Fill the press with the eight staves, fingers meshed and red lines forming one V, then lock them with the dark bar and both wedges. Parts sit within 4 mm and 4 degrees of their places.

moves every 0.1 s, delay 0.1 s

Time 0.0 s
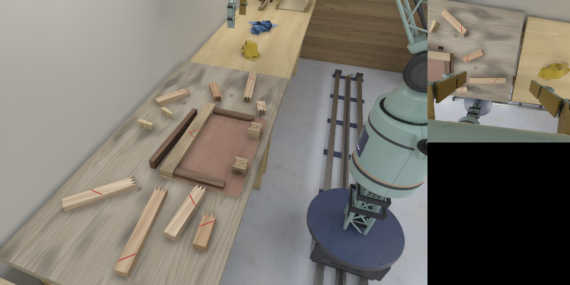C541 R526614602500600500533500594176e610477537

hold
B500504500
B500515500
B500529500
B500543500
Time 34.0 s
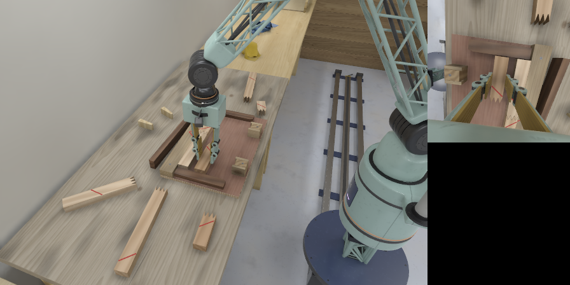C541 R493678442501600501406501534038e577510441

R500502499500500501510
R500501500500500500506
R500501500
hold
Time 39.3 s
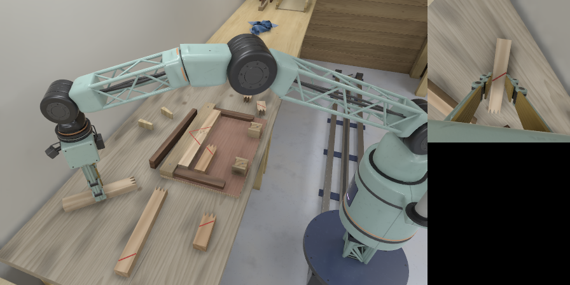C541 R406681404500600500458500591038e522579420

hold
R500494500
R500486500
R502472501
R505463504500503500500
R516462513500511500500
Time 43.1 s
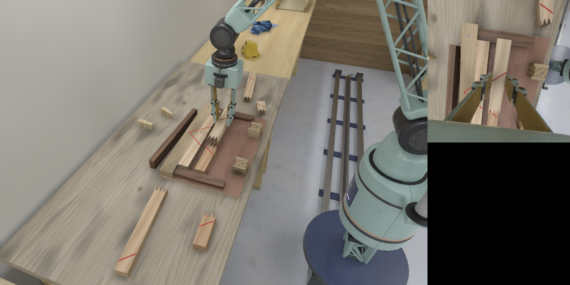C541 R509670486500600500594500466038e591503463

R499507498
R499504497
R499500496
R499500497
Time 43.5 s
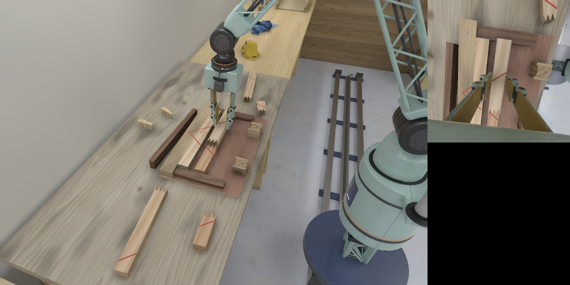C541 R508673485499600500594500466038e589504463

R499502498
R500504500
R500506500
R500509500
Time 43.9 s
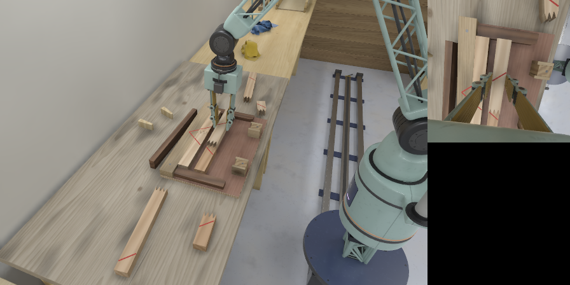C541 R508674484499600500594500466038e588505463

R500510500
R500508501
R500504500
R500503500500500500510
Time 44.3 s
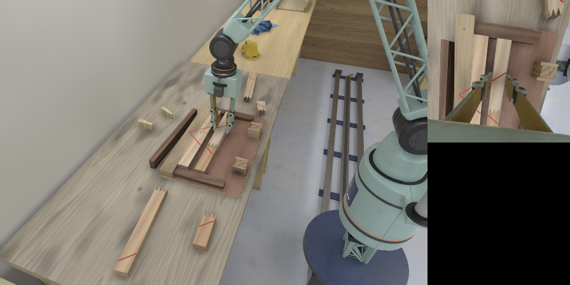C541 R508678484499600500594500466038e586506463

R500501500500500500506
hold
hold
hold
hold
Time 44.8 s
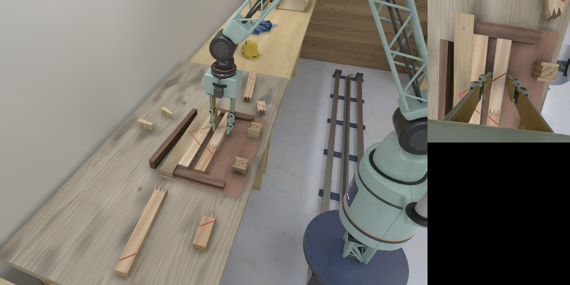C541 R508678484500600500594500466044e586506464

R500494500
R500487499
R501480498500497500500
R501479496500493500540
R501482490500481500540
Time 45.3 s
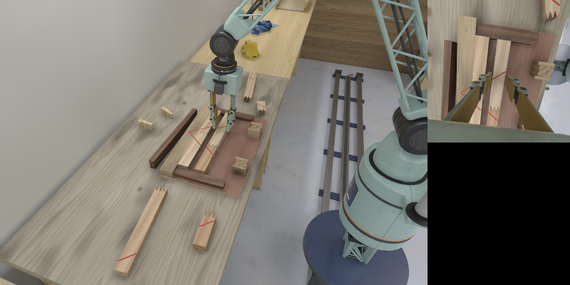C541 R508673484499600500595501468044e589504463

R501489483500470500540
R501497478500461499540
R502501476500457499540
R502504475500455499540
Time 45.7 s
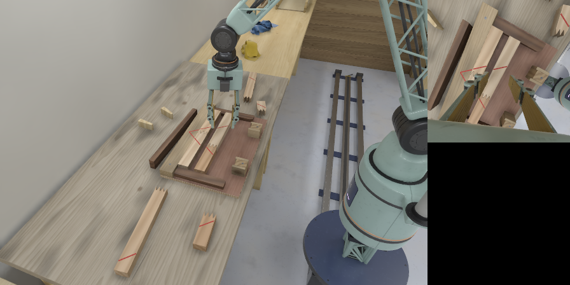C541 R509668478499600500600501507072e592502459

R502505475500455500540
R502508475499454500540
R503510476499454499540
R502514479499460499531
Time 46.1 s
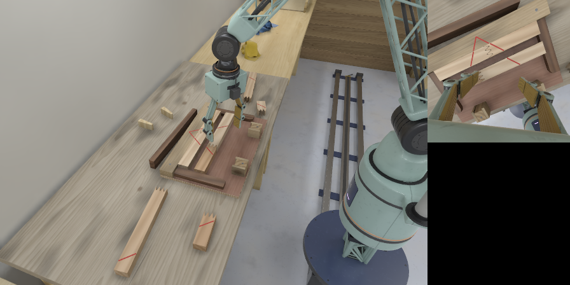C541 R510670467500600501574500568129e592501453

R501517482499469500500
R501521490499482500500
R500523496499492500500
R496519501
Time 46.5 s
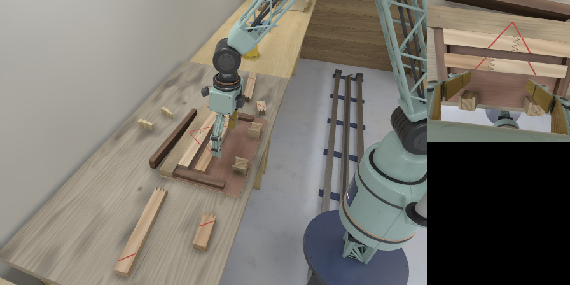C541 R511677460500600501535499594160e587504450

R492511503
R488504504
R487501505
R488500505
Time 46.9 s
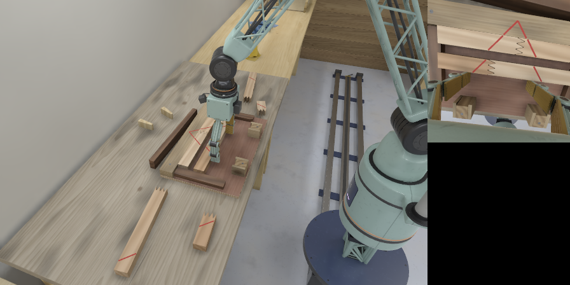C541 R508683461501600500533500594160e582507452

R489500504
R493500503
hold
R499500500
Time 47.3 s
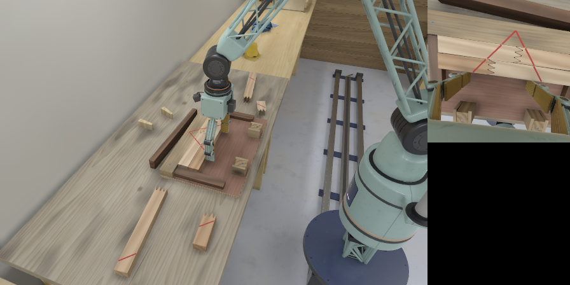C541 R504683462501600500534500594160e579509453

hold
R499500500
hold
hold
R501496499
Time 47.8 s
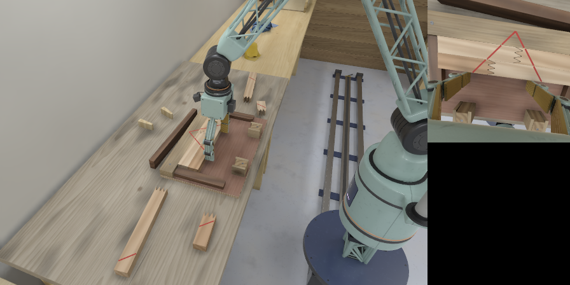C541 R504683462500600500534500594160e580509453

R504490498
R505477498
R502467497500501500460
R498463487500506500460
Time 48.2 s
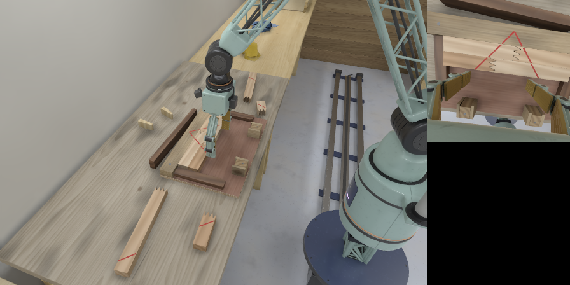C541 R505678462500600500534500594160e583506452

R496468473500512500460
R494478457500520499460
R493487445500525499460
R491496439500527499460
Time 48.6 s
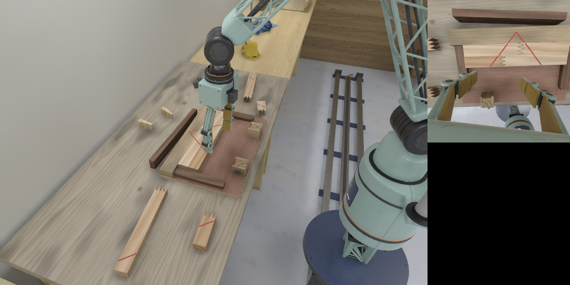C541 R503664449500600501554500584120e591501446

R492500438499528500460
R491503438498529500467
R491503438498529500500
R491503438498528501500
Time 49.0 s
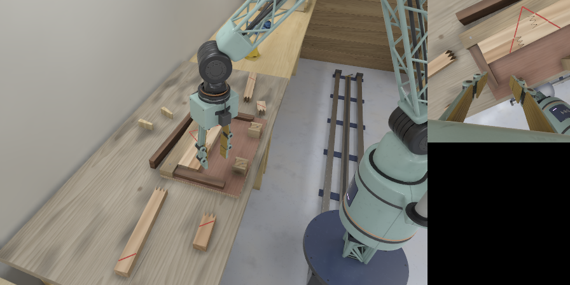C541 R500664426500600502580499560069e589502433

R492503437498528501500
R492503438498528501500
R491504438498529500500
R491505439498528500500
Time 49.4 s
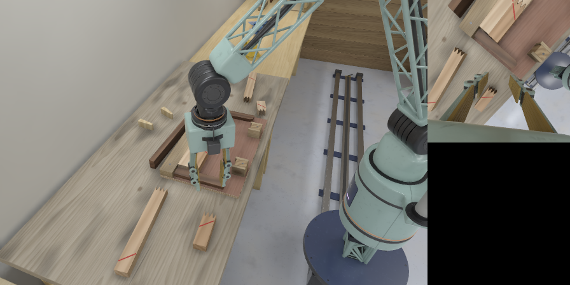C541 R497665400500600502598499522065e586506420

R492506441498527501500
R494509450497523501500
R495512460497518501500
R496514476498511501500
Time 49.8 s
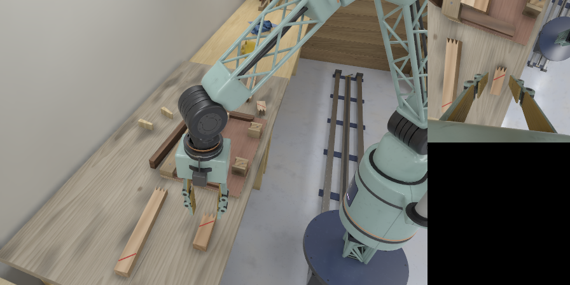C541 R495667376500600502599500483065e582511408

R498514489
R499509498
R500504500498500500500
hold
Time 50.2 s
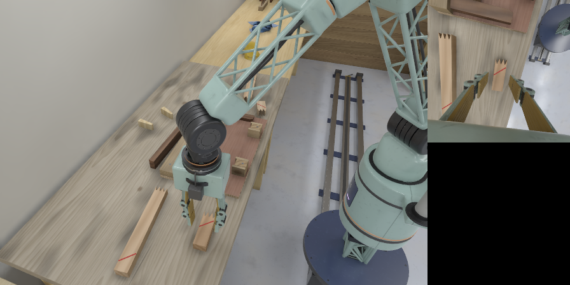C541 R494672370500600501596500474065e579514403

hold
hold
R500504500
R500509500
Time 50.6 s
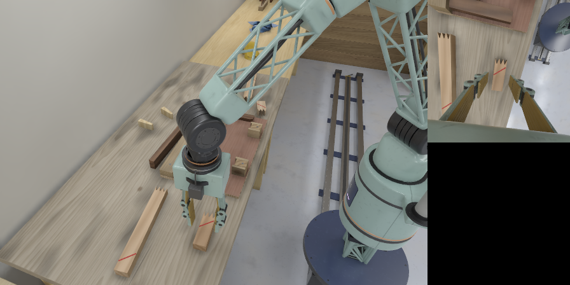C541 R494672370500600500596500474065e579514404

R500515500
R500518500
R501516499
R500511499
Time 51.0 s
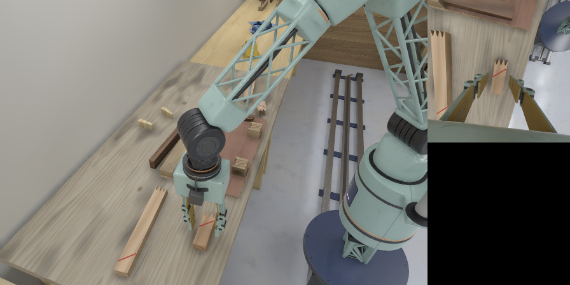C541 R494679370501600500596500474065e576516403

R500505500
hold
hold
R500500500500500500460
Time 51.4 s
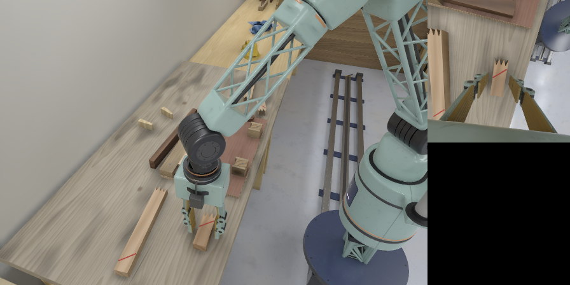C541 R494681370500600500596500474065e575517402

R500501500500500500460
R500500500500500500460
R501500500
R500500500500500500460
R500500500500500500460
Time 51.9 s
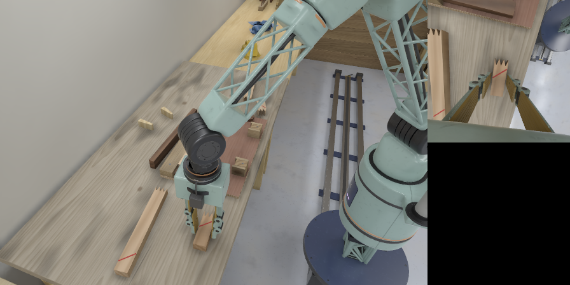C541 R494681370500600500596500474041e575517402

hold
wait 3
R500494500
R500485500
R501472502500499500500
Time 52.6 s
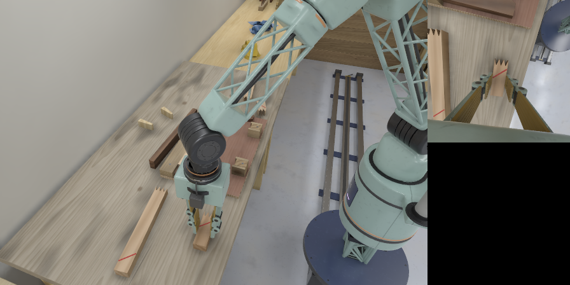C541 R494680370500600500596500474038e575517402

R501464506500495500500
R505463519500486500500
R508470533500477499500
R511481543500471499500
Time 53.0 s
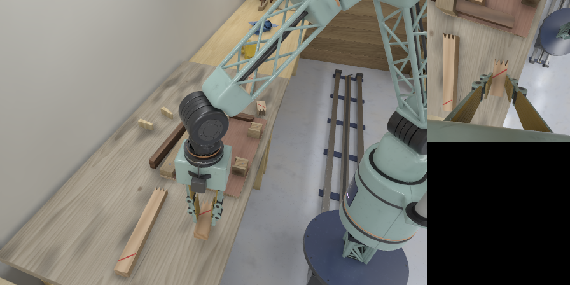C541 R494669371499600500598501479038e583511407

R511490547500468499500
R511497549501466499500
R512499550502466499500
R512500549502466500500
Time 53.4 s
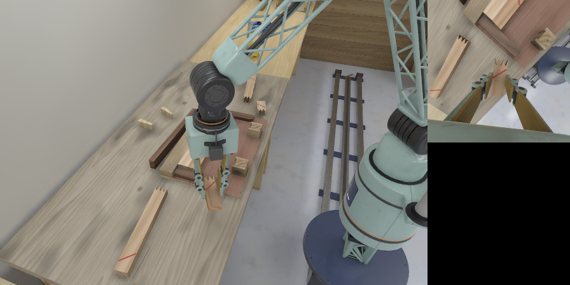C541 R498662389500600498597501523038e589504418

R512500549502466500500
R512501549502466500500
R512500549502466499500
R511499548502466499500
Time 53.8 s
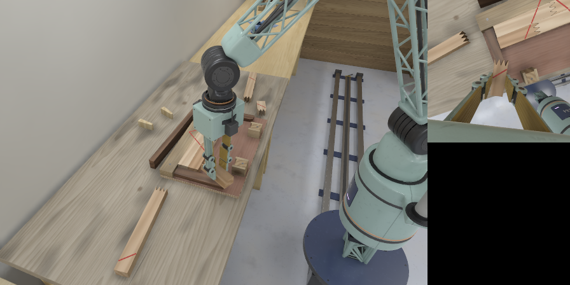C541 R504662413499600499570501572038e593501428

R511500547502467499500
R511500547502467500500
R512501548502467500500
R512501548502467500500
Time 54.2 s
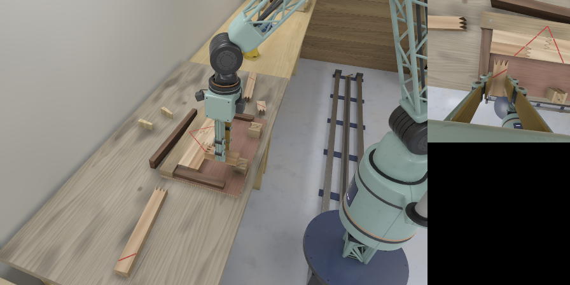C541 R508661433500600498527502596038e597498438

R511500547502467500500
R511500547502467500500
R511500547502468499500
R511500548502468499500
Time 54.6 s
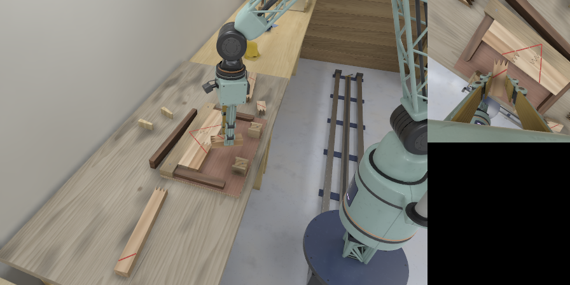C541 R512662450499600498485502599038e600497447

R511500548502467500500
R511501548502467500500
R511501547502467500500
R511503547502468500500
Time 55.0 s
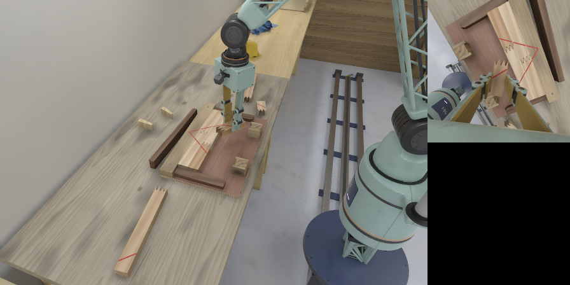C541 R517662473500600498436501577038e602497456

R511504544502470500500
R509508537503475500500
R507510527503481499500
R503512515502490499500
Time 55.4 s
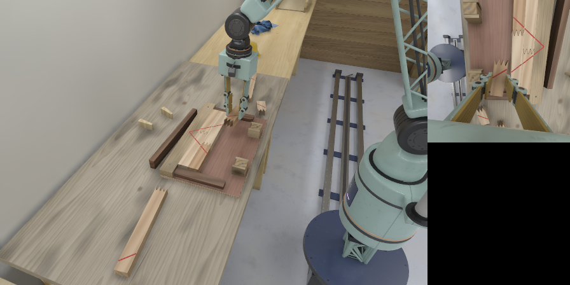C541 R521663491500600498409500542038e603497464

R501512505
R500508500501499500500
hold
hold
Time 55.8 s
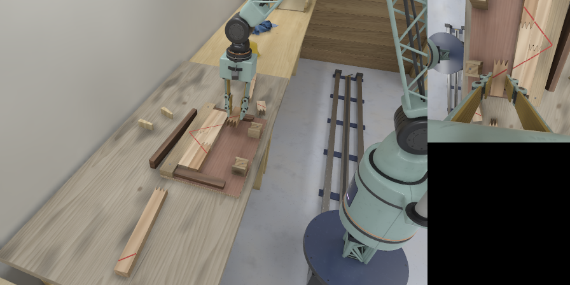C541 R522668494501600500406501534038e600499466

hold
R499501500
R499505500
R499509500
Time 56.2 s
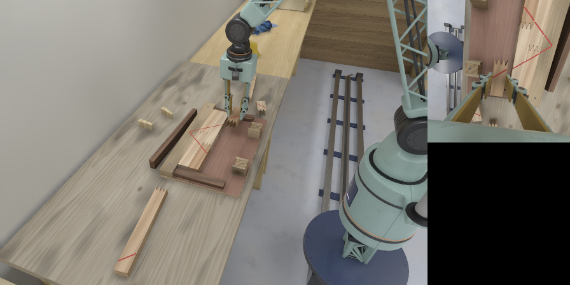C541 R522668494500600500406500533038e600499466

R499514500
R500516501500500501500
R500516502
R501513502
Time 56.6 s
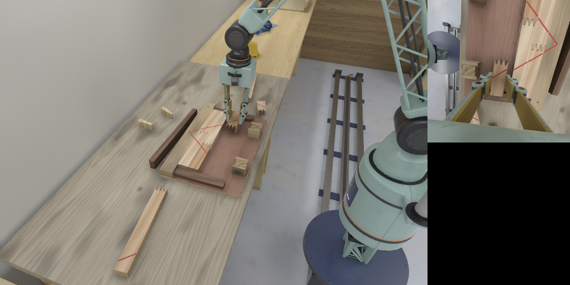C541 R522674495500600500406500533038e596501468

R501509502
R501506502
R501503502
R500502501500500500510
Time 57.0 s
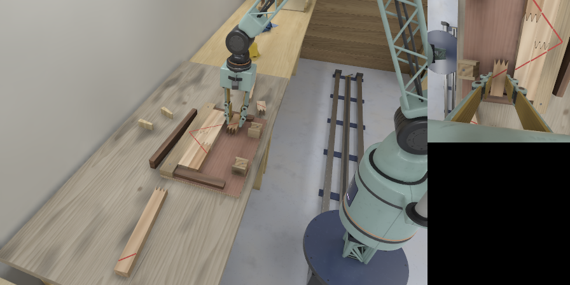C541 R522678495499600500406500533038e594503469

R500501500500500500506
R500501500
hold
hold
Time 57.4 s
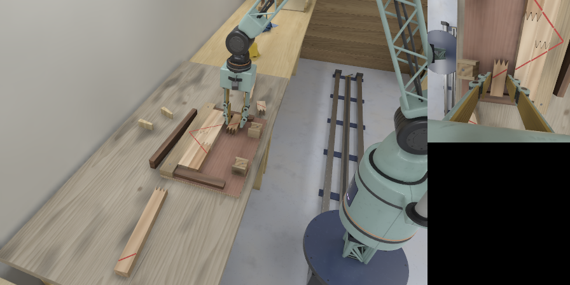C541 R522678495500600500406500533045e593503469

hold
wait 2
R500493500
R500486501
R501478503
